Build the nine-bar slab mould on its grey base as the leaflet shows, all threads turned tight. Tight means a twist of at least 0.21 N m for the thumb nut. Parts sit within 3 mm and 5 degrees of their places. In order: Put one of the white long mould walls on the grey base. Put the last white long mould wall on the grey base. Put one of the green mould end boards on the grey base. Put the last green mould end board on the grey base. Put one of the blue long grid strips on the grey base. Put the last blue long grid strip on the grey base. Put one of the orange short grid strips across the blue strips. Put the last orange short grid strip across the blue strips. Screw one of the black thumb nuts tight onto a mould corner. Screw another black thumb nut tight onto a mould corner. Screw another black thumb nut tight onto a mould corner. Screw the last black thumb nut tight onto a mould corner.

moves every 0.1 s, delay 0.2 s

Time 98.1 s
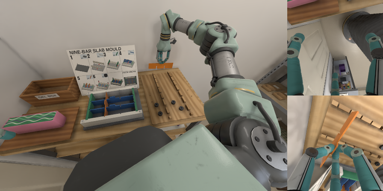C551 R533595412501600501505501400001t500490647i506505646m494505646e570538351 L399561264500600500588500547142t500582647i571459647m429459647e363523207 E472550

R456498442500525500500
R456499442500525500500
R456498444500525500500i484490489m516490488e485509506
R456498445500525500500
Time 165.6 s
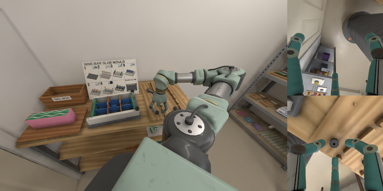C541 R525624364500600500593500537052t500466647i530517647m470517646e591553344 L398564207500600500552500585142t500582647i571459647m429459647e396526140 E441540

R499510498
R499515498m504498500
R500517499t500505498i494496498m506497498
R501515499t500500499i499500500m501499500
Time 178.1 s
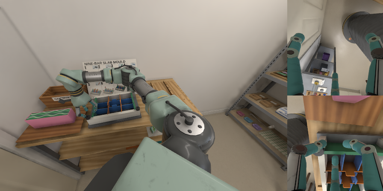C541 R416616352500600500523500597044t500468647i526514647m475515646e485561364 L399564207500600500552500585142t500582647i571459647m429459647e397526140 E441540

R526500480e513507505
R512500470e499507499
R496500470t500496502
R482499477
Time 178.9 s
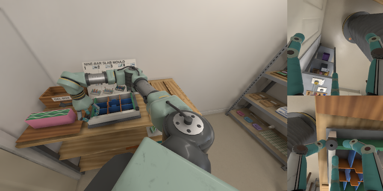C541 R419616345500600500523500597045t500468648i526514647m475515646e488563365 L399564207500600500552500585142t500582647i571459647m429459647e396526140 E441540

R505499528t500502499
R521499523t500503499
R529499511
R532499495
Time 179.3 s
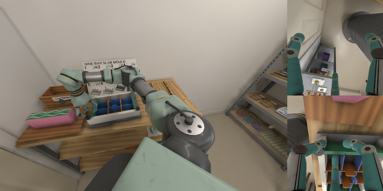C541 R416616351500600500523500597044t500468647i526514647m475515646e485561364 L399564207500600500552500585142t500582647i571459647m429459647e397526140 E441540

R525499480
R512500470
R496500469
R482500476t500496501
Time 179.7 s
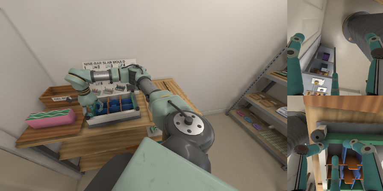C541 R424616351500600500523500597041t500473646i526514647m475515646e493561367 L399563206500600500552500585142t500582647i571459647m429459647e397526140 E441540

R478499485t500495502e476504489
Rt500494502
hold
hold
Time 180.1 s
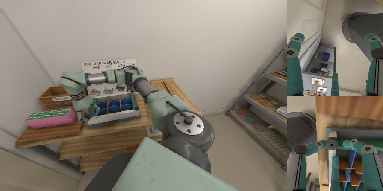C541 R420616344500600500523500597044t500469647i526514647m475515646e488562365 L399564207500600500552500585142t500582647i571459647m429459647e396526140 E441540

Rt500502499
hold
hold
hold
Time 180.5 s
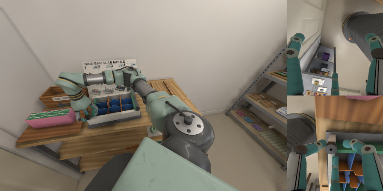C541 R419616344500600500523500597044t500469647i525514647m475515646e486563364 L399564207500600500552500585142t500582647i571459647m429459647e397526140 E441540

R492500506
R486500513t500501500
R488499523t500502500
R497499529
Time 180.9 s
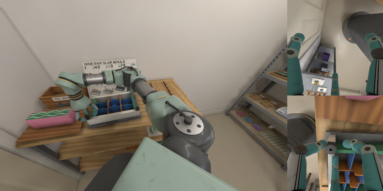C541 R417616345500600500523500597044t500469647i525514647m475515646e486563364 L399564207500600500552500585142t500582647i571459647m429459647e397526140 E441540

R513499526
R526499519t500503499
R531498503t500501499
R530499487
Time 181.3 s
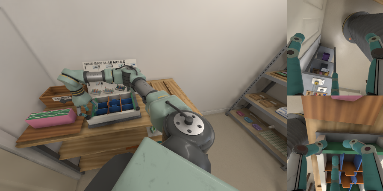C541 R417616353500600500523500597043t500471647i525514647m475515646e486561364 L399564207500600500552500585142t500582647i571459647m429459647e397526140 E441540

R519499474t500498500
R504499469t500497501
R488499474t500496501
R477500483
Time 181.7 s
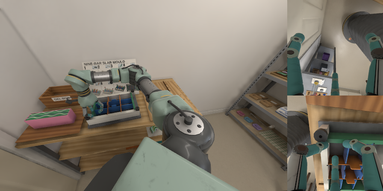C541 R424616349500600500523500597041t500473646i525514647m475515646e493562367 L399563207500600500552500585142t500582647i571459647m429459647e397526140 E441540

R472499497t500496501
R472499510t500498501e477500489
R483499522e487500494
R496499529t500502500
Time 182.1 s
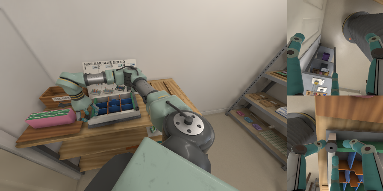C541 R418616345500600500523500597045t500468647i525514647m475515646e487562365 L399564207500600500552500585142t500582647i571459647m429459647e397526140 E441540

R513498526t500502500
R526498519
R532499503t500503499
R531500487
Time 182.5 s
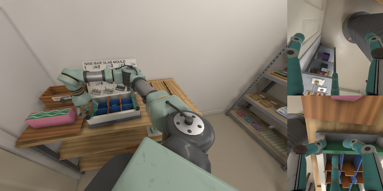C541 R416616352500600500523500597044t500468647i525514647m475515646e486561364 L399563207500600500552500585142t500582647i571459647m429459647e397526140 E441540

R519500474
R504500468t500497501
R488499474t500497501
R477499482t500495501
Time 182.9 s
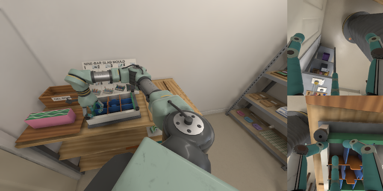C541 R424616350500600500523500597041t500474646i525514647m475515646e493562367 L399563207500600500552500585142t500582647i571459647m429459647e397526140 E441540

R472499496t500495501
R472499510t500497501
R482499522
R496499528t500502500
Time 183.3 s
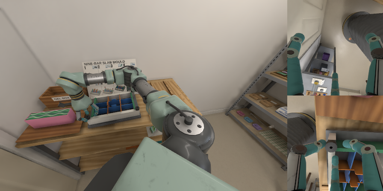C541 R418616345500600500523500597045t500467647i525514647m475515646e487562365 L399563207500600500552500585142t500582647i571459647m429459647e397526140 E441540

R513499526t500503499e513503506
R526499518
R532499503t500503499
R531499487
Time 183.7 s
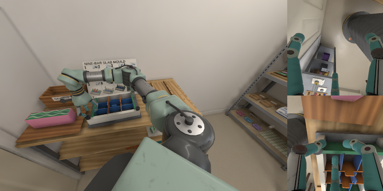C541 R417616353500600500523500597044t500468647i525514647m475515646e486561364 L399563207500600500552500585142t500582647i571459647m429459647e397526140 E441540

R519499474
R504500468t500497501
R488499473t500497501
R478499480
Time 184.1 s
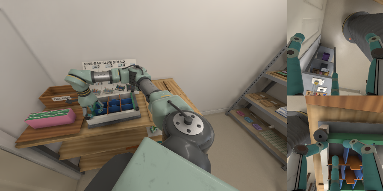C541 R424616351500600500523500597041t500473646i525514647m475515646e493562367 L399563206500600500552500585142t500582647i571459647m429459647e397526140 E441540

R479498486t500495502
R485498489500497500500t500497501
R493498491500479500500
R499498494500458500500t500501499
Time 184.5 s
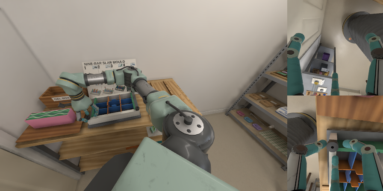C541 R419616344500600500523500597044t500469647i525514647m475515646e487562365 L399564207500600500552500585142t500582647i571459647m429459647e397526140 E441540

R502497498500442501500t500502499
R502498499500434500500e499488500
R501498500500432500500
R501499500500435500500
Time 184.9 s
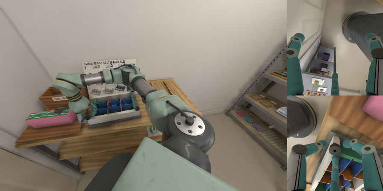C541 R418616342500600500478500598043t500470647i525514647m475515646e485559364 L399563207500600500552500585142t500582647i571459647m429459647e397526140 E441540

R501499500500453500500
hold
R501499499500490500500
R501499500
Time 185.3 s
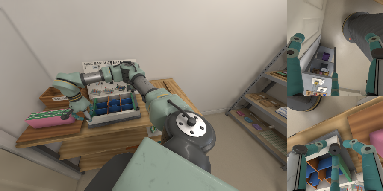C541 R418616342500600500423500564043t500470646i525514647m475515646e485556364 L399564207500600500552500585142t500582647i571459647m429459647e397526140 E441540

hold
hold
R501498500500501500500t500508500i492496500m507496500
R501498500500502500500t500512500i489494500m510494500
R502498500500503500500t500512500i489494500m510494500
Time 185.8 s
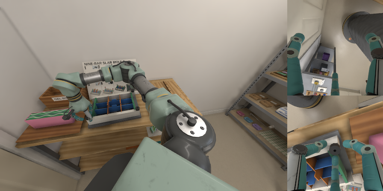C541 R418616342500600500420500560043t500470646i525514647m475515646e485555364 L399564207500600500552500585142t500582647i571459647m429459647e397526140 E441540

R502499500500505500500t500502499i496498498m503498499
R501499500500507500500t500507496i491495494m508495495
R501499500500511500500t500514492i482490488m516490489
R501499500500519501500t500512494i484491491m514491492
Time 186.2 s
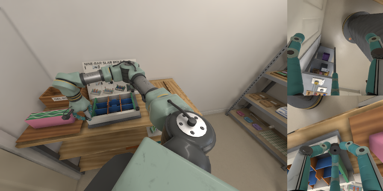C541 R418616342500600500422500562024t500479647i517510647m483510647e485555364 L399564207500600500552500585142t500582647i571459647m429459647e397526140 E441540

R501498500500529501500i485492492m513492493
R501498500500544501500t500511495e499513499
R501498500500557500500
R501498500500565500500
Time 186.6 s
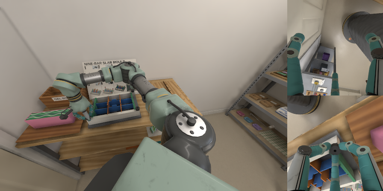C541 R418616342500600500435500576022t500480645i516509645m484509645e485556364 L399564207500600500552500585142t500582647i571459647m429459647e397526140 E441540

R501498500500569500500
R501498500500571500500
R501498499500571500500i484496492m510489493e497517497
R501497499500571500500t500512494i481497491m512486492
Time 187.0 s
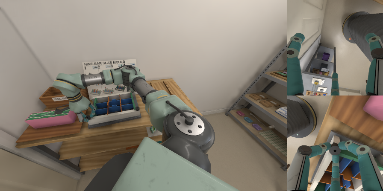C541 R418617342500600500496500600021t500481645i517506645m485511645e485561364 L399564207500600500552500585142t500582647i571459647m429459647e397526140 E441540

R501497499500571500500t500514493i478497489m513483490
R502497500501572500500t500515492i475497487m514480488
R501497500501570500500i474499487m513479488
R501497500501557500500i473501487m512477488e498504498
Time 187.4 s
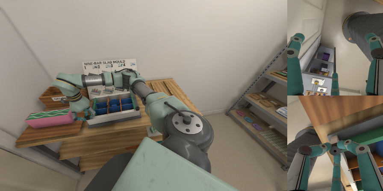C541 R418616341500600500568500573021t500482645i518503645m488514645e485566363 L399563207500600500552500585142t500582647i571459647m429459647e397526140 E441540

R502498500500498500500i473503487m510475488e498500499
R502499499i473504488m509472488
Ri475506489m509471487
hold
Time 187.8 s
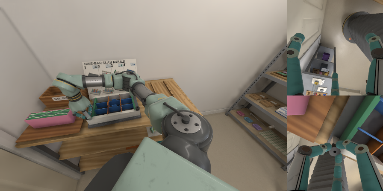C541 R418616342500600500598500521020t500482645i517501644m489516644e485568362 L399563207500600500552500585142t500582647i571459647m429459647e397526140 E441540

hold
R503498496500503500500t501516492i477505490m513472486
R502499496500509500500
R502499496500513500500i484497492
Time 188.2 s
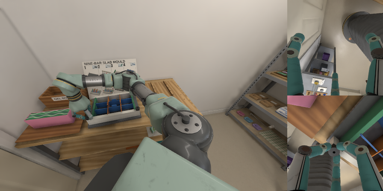C541 R418616342500600500591500542020t500481645i513506644m484513645e485568362 L399563206500600500552500585142t500582647i571459647m429459647e397526139 E441540

R502499495500514500500
R501499495499515500500
R501498499500500500500
hold
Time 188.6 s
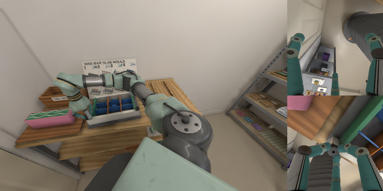C541 R418616342500600501595500531019t500480645i510509644m485513645e485568362 L399563206500600500552500585142t500582647i571459647m429459647e397526139 E441540

Rt500518491i485499492
hold
hold
R500499498500500500500
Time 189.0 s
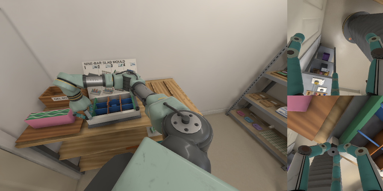C541 R418616343500600501595500530019t500480645i510509644m485513645e485568362 L399563207500600500552500585142t500582647i571459647m429459647e397526140 E441540

R501499498500504500500i487498494
R501499498500507500500
R501498498500510500500e497498499
R501499498500512500500
R501499498500512500500
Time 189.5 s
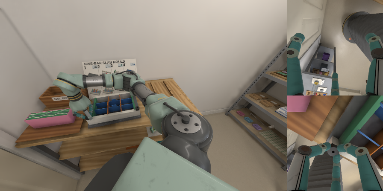C541 R418616343500600501596500527019t500480645i510508644m485513645e485568363 L399563207500600500552500585142t500582647i571459647m429459647e397526140 E441540

R501499498500512500500
R501499499500497500500
hold
Rt500519490i487501494
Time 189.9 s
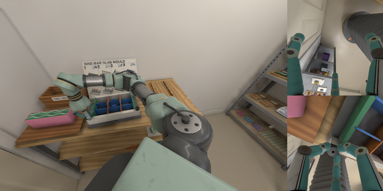C541 R418616343500600501599500515019t500480645i511507644m486513645e485568363 L399563207500600500552500585142t500582647i571459647m429459647e397526140 E441540

hold
hold
R501498499t500511495i493500497m510486492
Rt500501500i499500500m501498500
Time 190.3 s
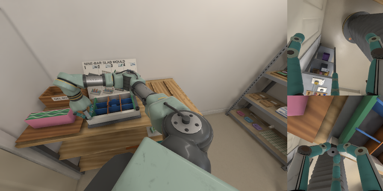C541 R418616343500600501598500520018t500480645i510507644m486513645e485568363 L399563207500600500552500585142t500582647i571459647m429459647e397526140 E441540

R501498498t500499500i501501500m499500500
R501499498t500497500i502501500m497500500
R500499497t500497500i502502500m496500500
R500499496499500500500t500493500i509506500m492501500
R500499496i512507501m490501501
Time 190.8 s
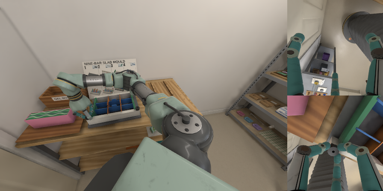C541 R418616343500600501598500521023t500478646i513508645m485515645e485567363 L399563207500600500552500585142t500582647i571459647m429459647e397526140 E441540

R500499496i511506502m492500501
Rt500498501i506503502m496499501
hold
hold
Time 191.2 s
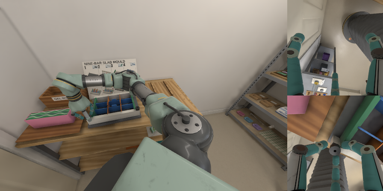C541 R418616342500600500598500521040t500472646i523514645m476516646e484568363 L399563207500600500552500585142t500582647i571459647m429459647e397526140 E441540

hold
R502498500500501500500t500505500i496497500m503498500
R502498500500502500500t500513500i490493500m510494500
R502498500500503500500t500513500i489494500m510494500
R501499500500504500500t500503500i495497500m505497500
R501499500500506500500t500506497i492495496m507495496
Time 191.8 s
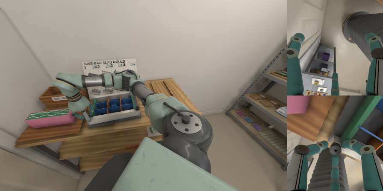C541 R418616341500600500598500520035t500476647i522513647m478513647e484568363 L399563207500600500552500585142t500582647i571459647m429459647e397526140 E441540

R501499500500508500500t500514492i482490489m516491490
R501499500500513500500t500522488i474485482m524486484
R501498500500519500500t500518491i478488486m520488488
R502498499500526501500t500513493i483492490m515490491e499503499
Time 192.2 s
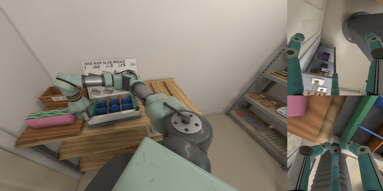C541 R418616341500600500599500514022t500481646i517509646m484509646e484568362 L399563207500600500552500585142t500582647i571459647m429459647e397526140 E441540

R502498500500532501500t500514493i481492489m515489490e499498500
R502498500500535501500t500516492i477492487m516486489
R501498500500537500500t500518491i473493485m517483487
R502498500500537500500t500518490i471495484m517481486e498500499
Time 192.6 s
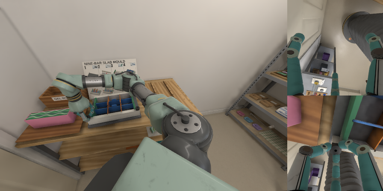C541 R418616341500600500599500488021t500483646i519506646m487512645e484569362 L399563207500600500552500585142t500582647i571459647m429459647e397526140 E441540

R502498500500537500500i470497484m515479486
R502497500500530500500i468500484m513476487
R502499500500490500500i468501484m511474486e498500499
Rt501518490i467502484m510472486
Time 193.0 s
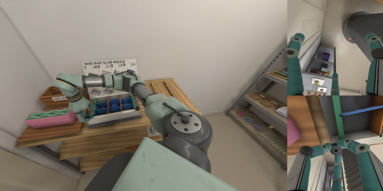C541 R418616341500600500587500450021t500483645i521501645m491516644e485569362 L399563207500600500552500585142t500582647i571459647m429459647e397526140 E441540

hold
Rt501518490i467503484m512472486
hold
R501498499t500509496i483501494m507485494
